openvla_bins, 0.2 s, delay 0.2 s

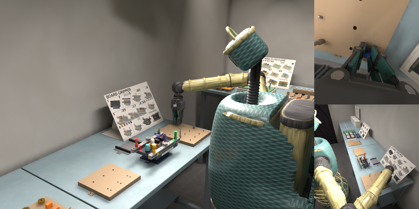R 136 110 2025, 0 95 32, -81 -19 55, 17. Base. Camera 783, 0 -95 -32

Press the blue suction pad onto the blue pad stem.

115 121 95 128 128 129 0 128 128 128
